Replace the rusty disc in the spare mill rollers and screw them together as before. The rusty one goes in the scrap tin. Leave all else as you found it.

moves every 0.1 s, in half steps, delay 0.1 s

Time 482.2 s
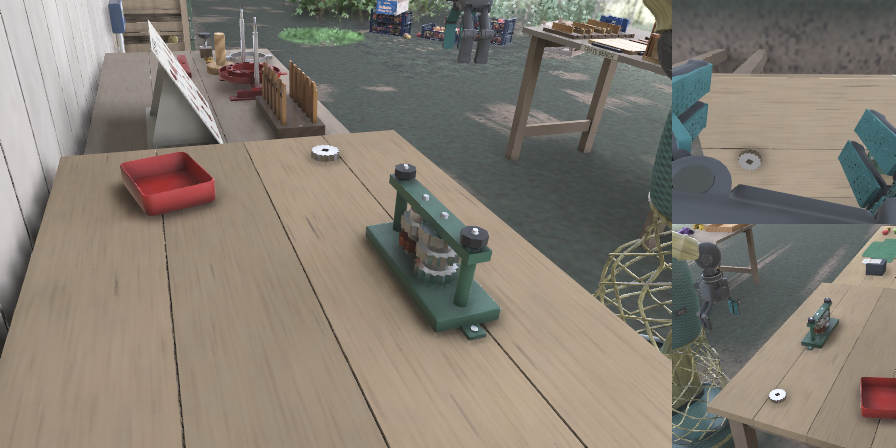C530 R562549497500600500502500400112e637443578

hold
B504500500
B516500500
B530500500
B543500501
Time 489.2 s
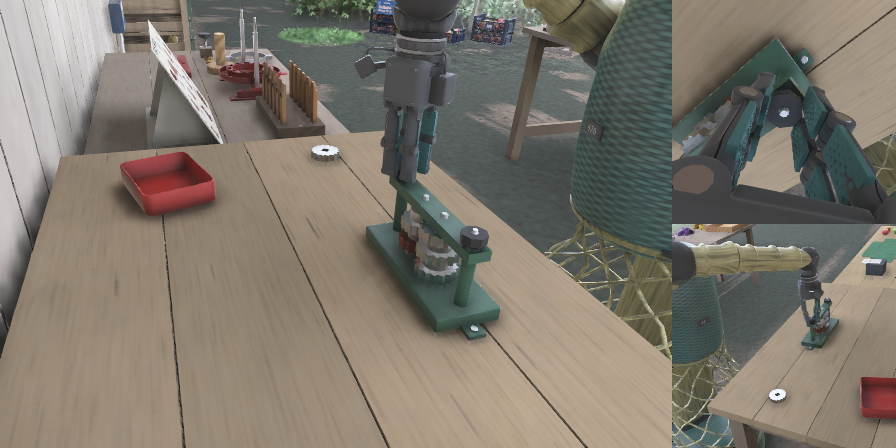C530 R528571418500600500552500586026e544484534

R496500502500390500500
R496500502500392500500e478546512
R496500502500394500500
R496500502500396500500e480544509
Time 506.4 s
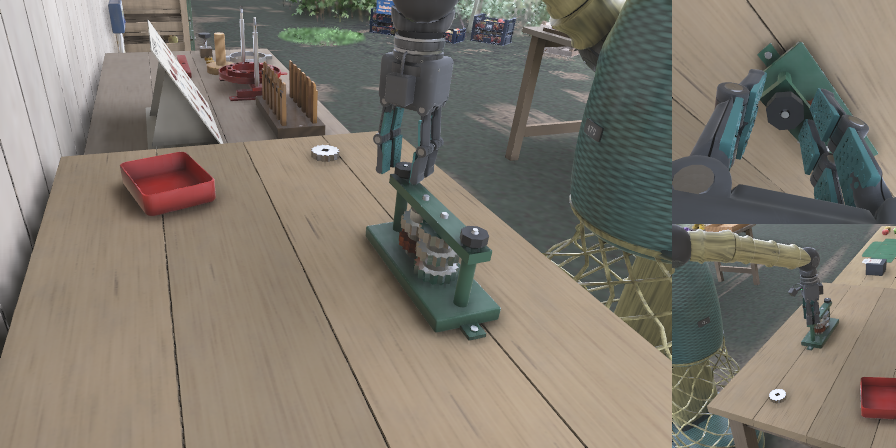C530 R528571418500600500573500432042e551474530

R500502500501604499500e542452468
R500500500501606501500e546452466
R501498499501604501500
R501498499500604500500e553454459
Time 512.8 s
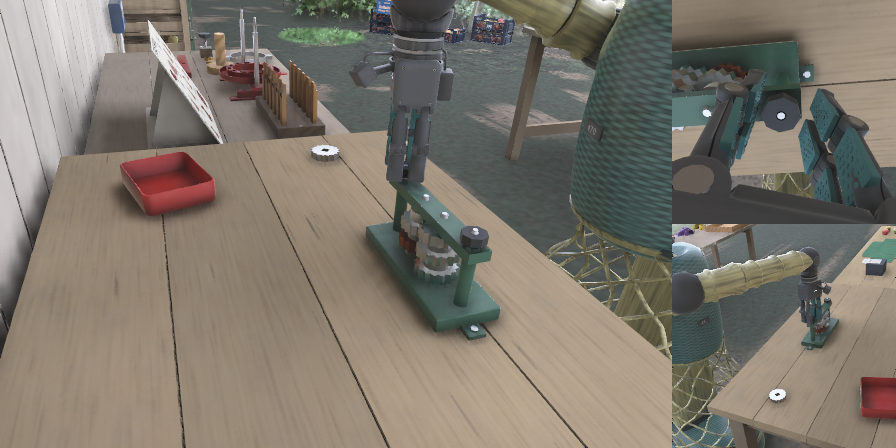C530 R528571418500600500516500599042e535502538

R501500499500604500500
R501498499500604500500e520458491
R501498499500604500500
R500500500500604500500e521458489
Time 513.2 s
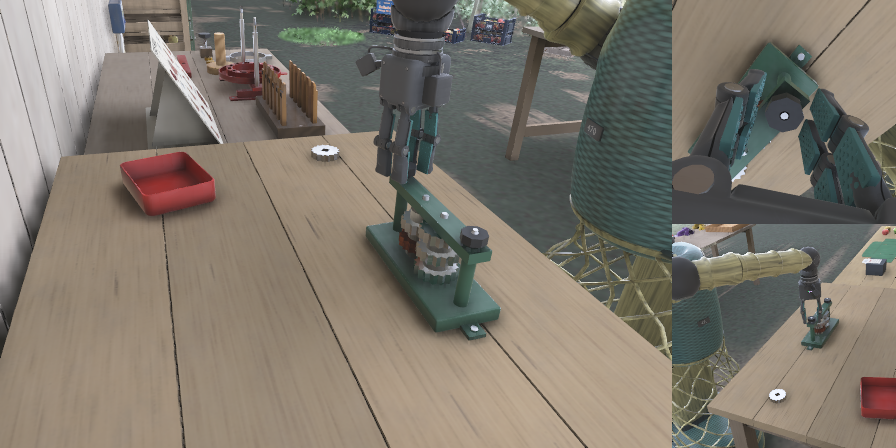C530 R528571418500600500581500558042e539493536

R500498500500604500500
R500500500500604500500e526454486
R501498501500604500500e528456485
R503500500500604500500
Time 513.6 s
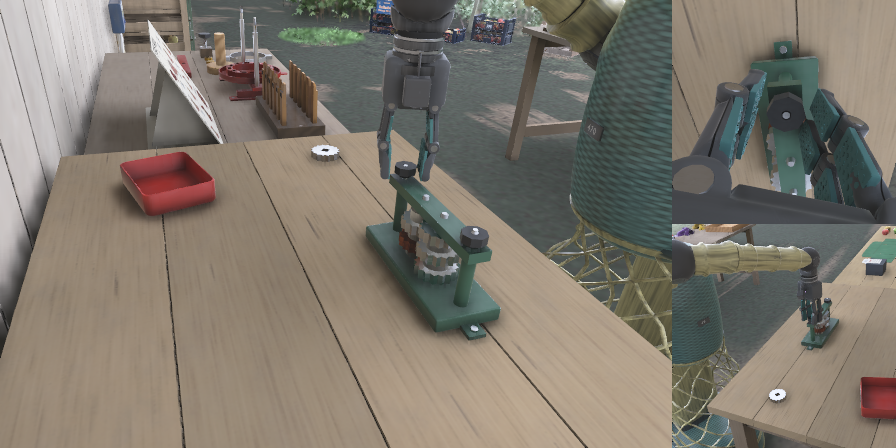C530 R528571418500600500599500484042e545483534

R501500499500604500500e533450476
R501498499501604499500
R500498500501606499500e539452473
R500500500500606500500
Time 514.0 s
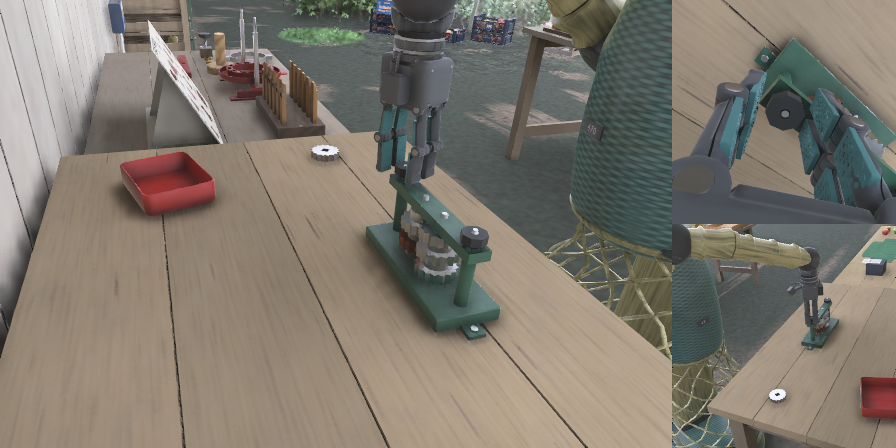C530 R528571418500600500558500419042e552472529

R500500500500604500500e544452468
R501498499501604501500e544454465
R500498500501604501500
R501500501500604500500
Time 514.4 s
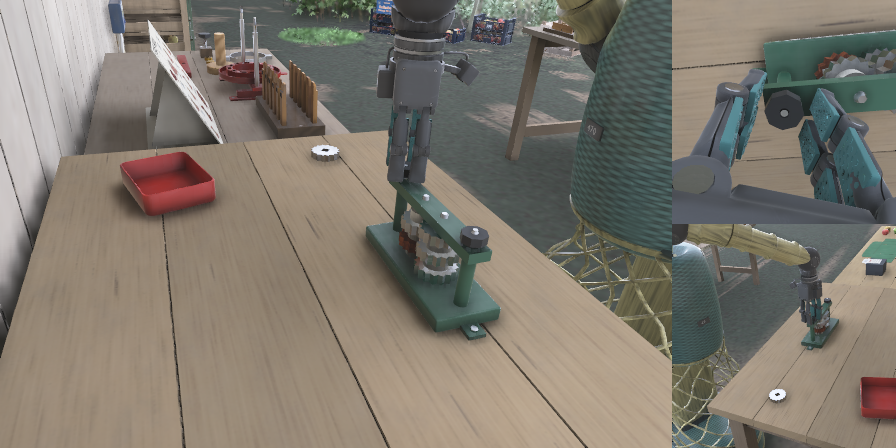C530 R528571418500600501483501401042e562462521

R501500501500604500500e555458456
R500500500500604500500
R500500500500604500500e558466447
R501498499501604501500
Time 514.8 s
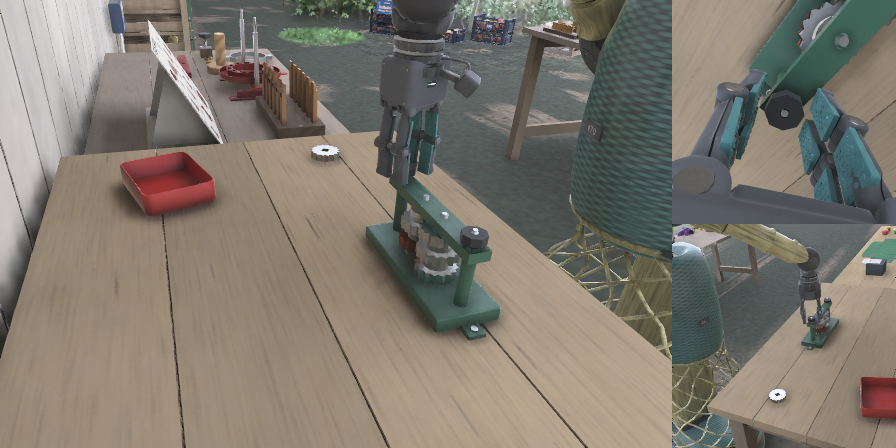C530 R528571418500600500425500434042e574453511

R503498500501590501500e554476449
R501500499500552500500
hold
R497500503
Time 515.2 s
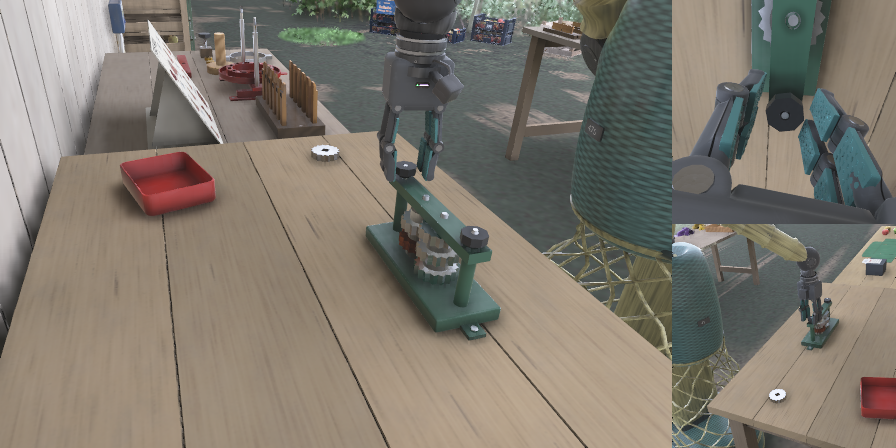C530 R528571418500600500400500491042e584447502

hold
hold
R500500500500500500460
R500500500500500500460
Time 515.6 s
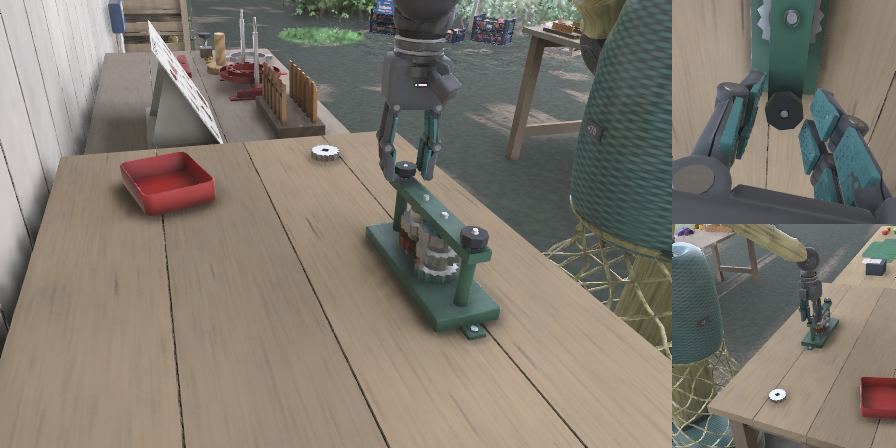C530 R528571418500600500400500491042e584447502

R500500500500500500460
hold
R500498500500498500500
R500498500500468500500
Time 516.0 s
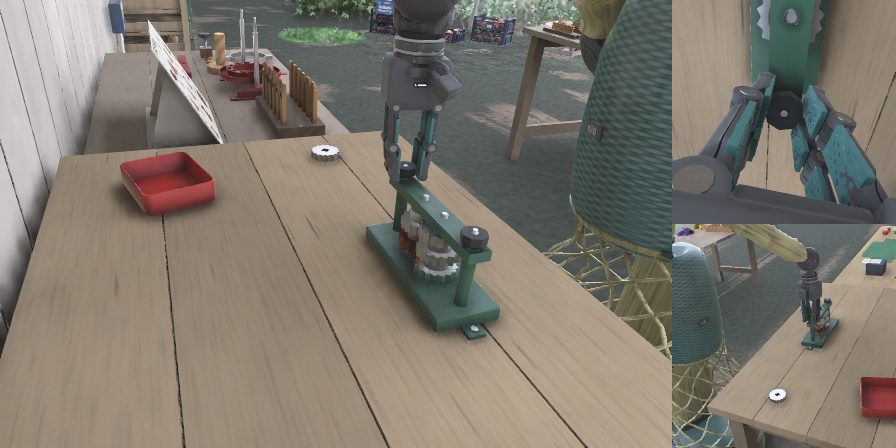C530 R528571418500600500400500491027e584448502

R500498500500426500500
R500498500500402500500e441528554
R500498500499396499500
R500498500499396499500e435540557
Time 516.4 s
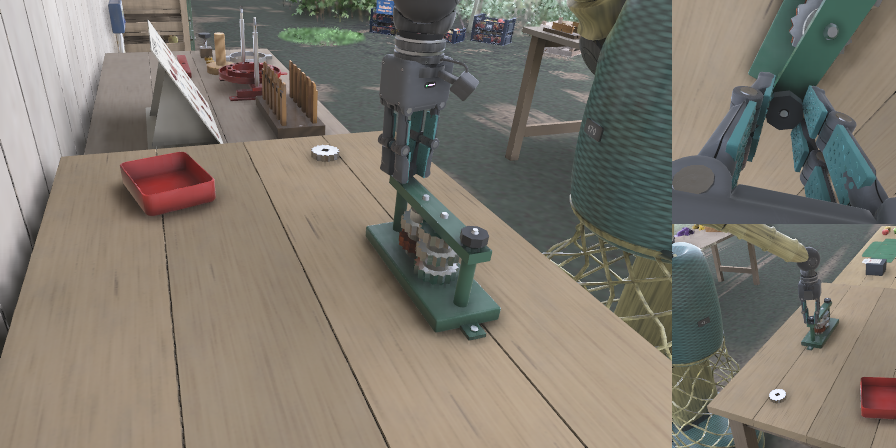C530 R528571418500600501415500448027e577451508

R500498500499396499500
R500498500499396499500e441548551
R500498500499396499500
R500498500499396499500e446552543
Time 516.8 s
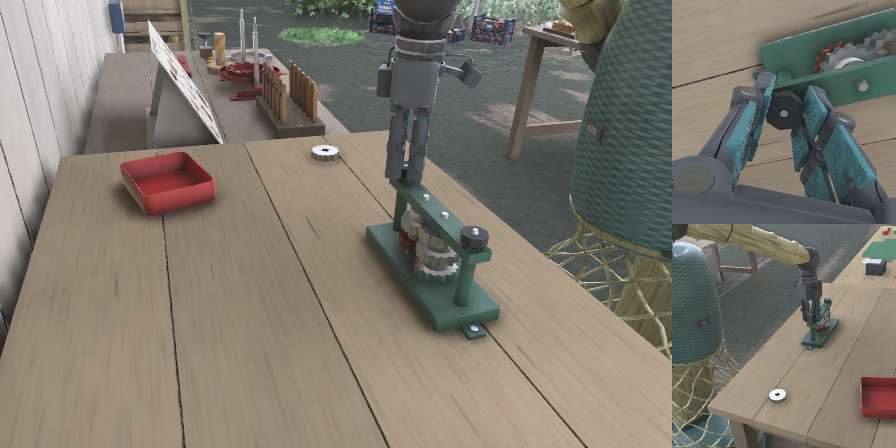C530 R528571418499600501486501401026e564460519

R500498500499396499500
R499498501499396499500e452554537
R499498501499396499500
R499498501499396499500e458554530
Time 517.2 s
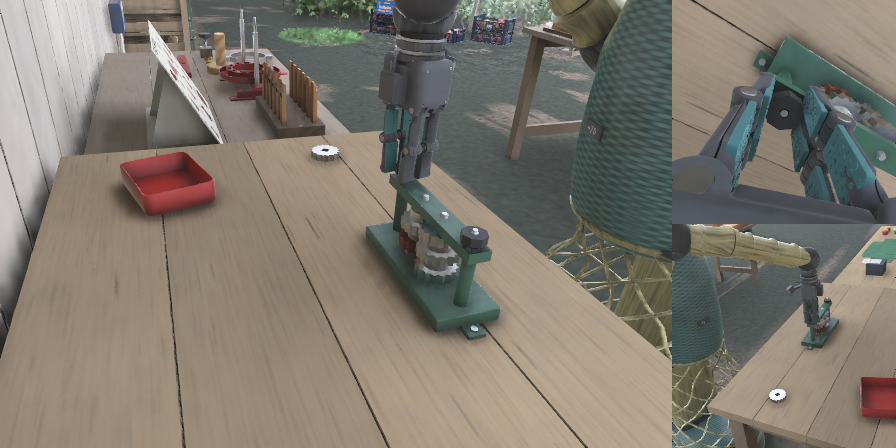C530 R528571418500600500552501415026e554470527

R499498501500396500500e461556527
R499498501500396500500
R497498503500396497500e469550521
R497498503500396500500e469552518
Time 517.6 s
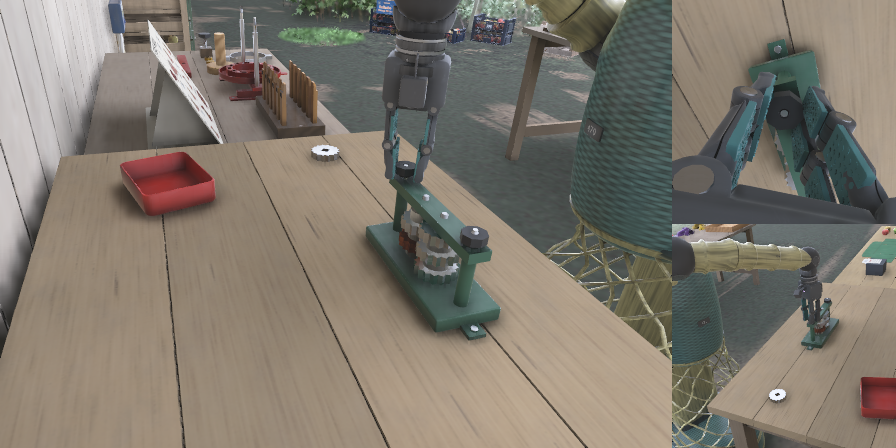C530 R528571417500600500599500486026e546481533

R497498503500394500500
R497498503500394500500e475546512
R497498503500396500500
R497498503500396500500e479544511
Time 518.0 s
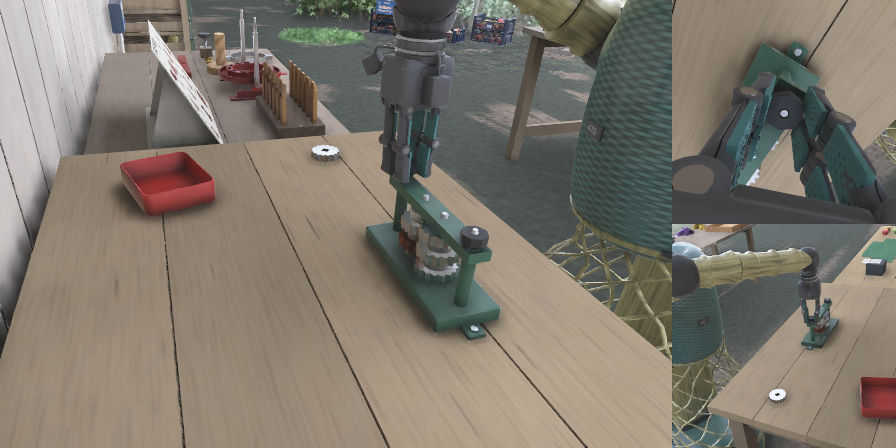C530 R528571417500600500580500561026e540492536

R494498503500396500500
R494498503500396500500e483540506
R494498503501396501500e485540505
R494498503501396501500
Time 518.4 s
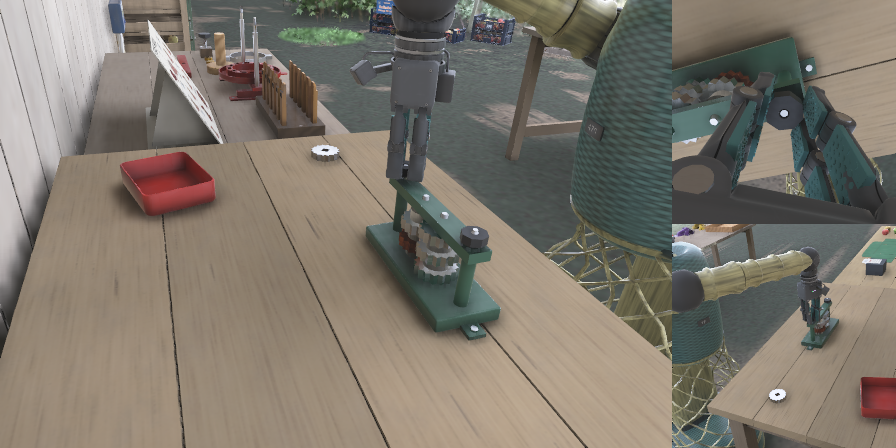C530 R528571418501600500523500597026e536501538

R496498502499396501500e489532503
R496498502499396501500e487536505
R496498502499396501500e489534500
R497496500501426501500
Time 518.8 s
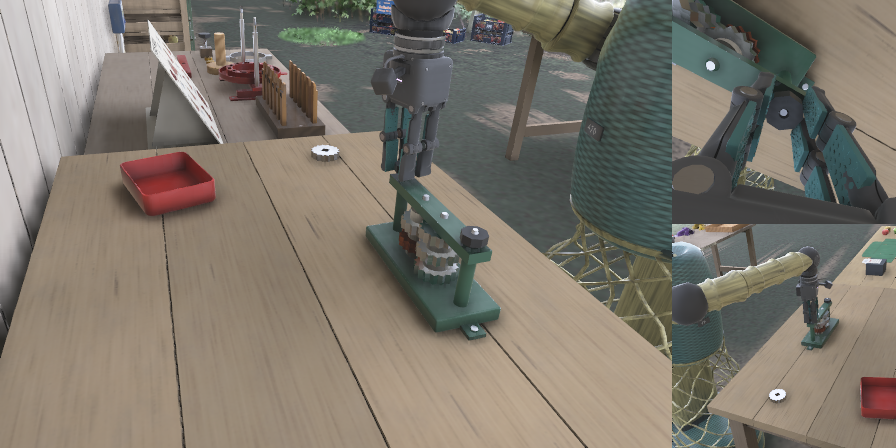C530 R528571418501600500440501580026e533509539

R500488500501468501500
R500486500
hold
hold
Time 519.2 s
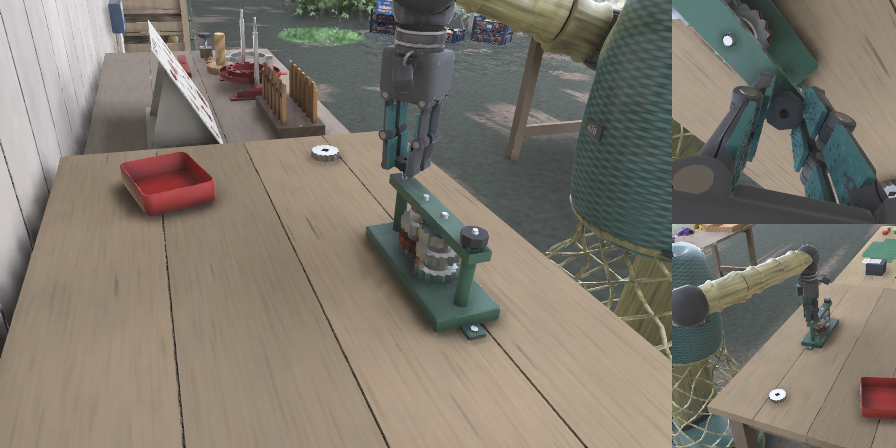C530 R528569418500600500422500563026e532511539

R500478500e503492500
R502460507500508500500e507478504
R514458532501538501500e512464531
R530470559500570500500e517456557
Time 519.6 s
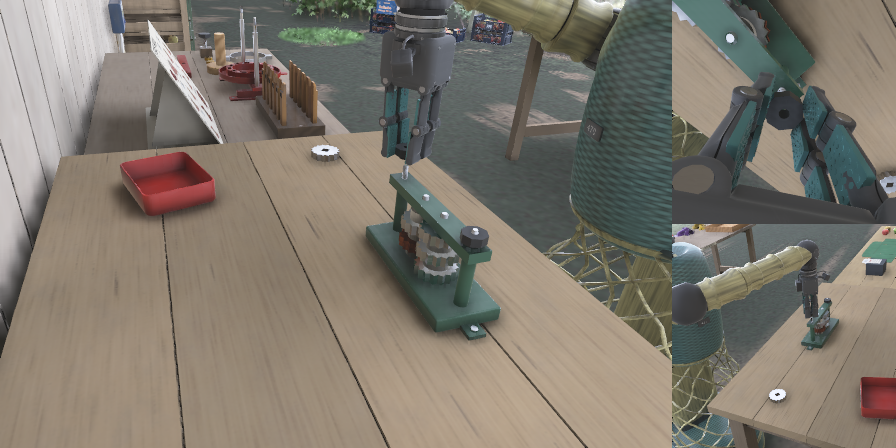C530 R528563419500600500426500567026e533509539

R539484578500586500500e521458577
R541500585501588499500e524462583
R539526581501588499500e523470577
R536550570500590497500e520480563
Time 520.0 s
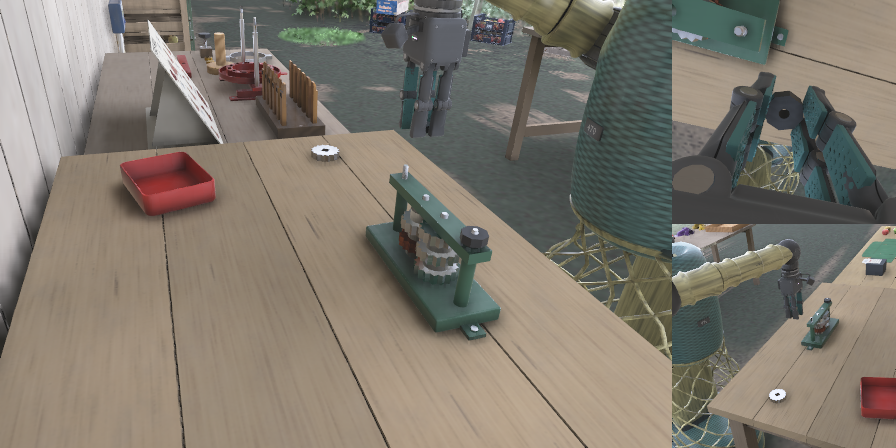C530 R535561434499600500472500596026e538500554

R524572547500590497500e511494538
R511588524501588499500e500502511
R504598507501588499500e494508492
R503596500500588500500e492508482
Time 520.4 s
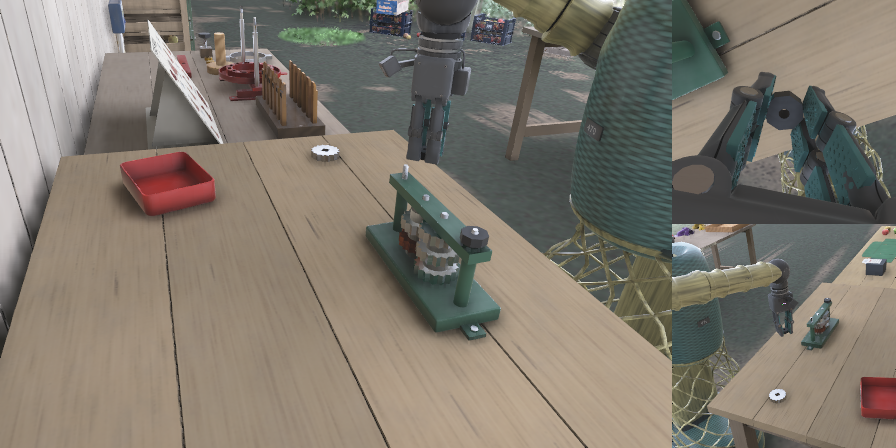C530 R540578445500600500545500589026e540498563

R503584500500578500500e492510482
R500570500500564500500e492512482
R501550499500538500500
R501530499500514500500
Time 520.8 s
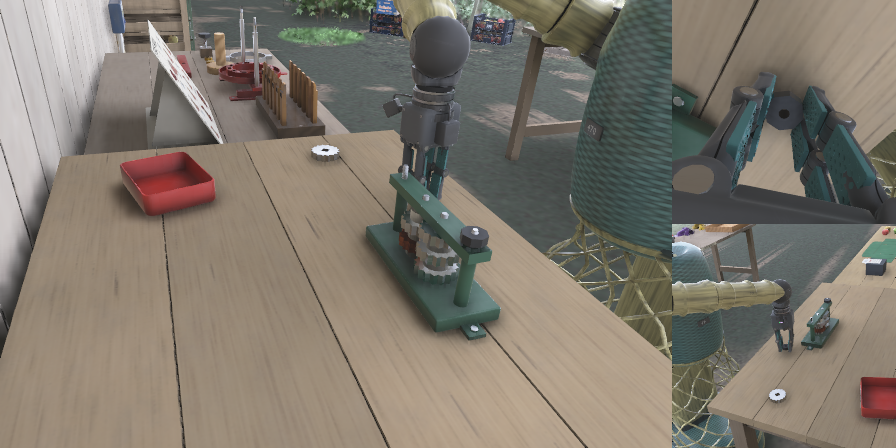C530 R541596445501600501584499554026e538500560

R501514501
hold
hold
hold
R500500500500500500515
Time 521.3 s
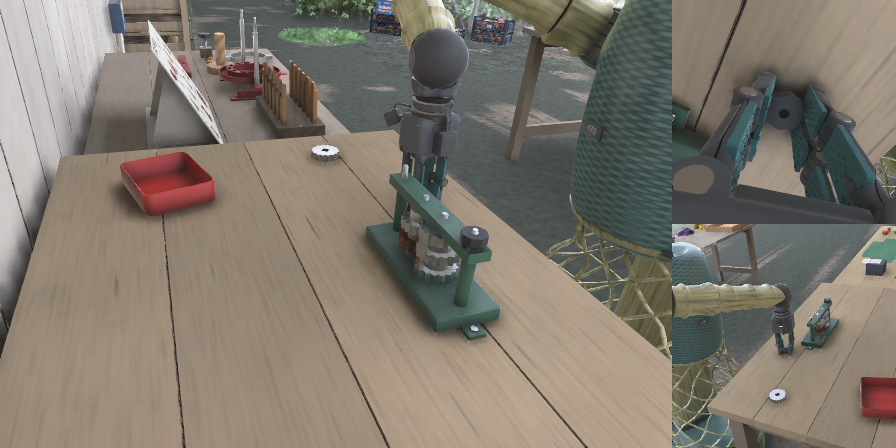C530 R541598445501600500585499552026e538501559

hold
hold
hold
R501482499500512500500
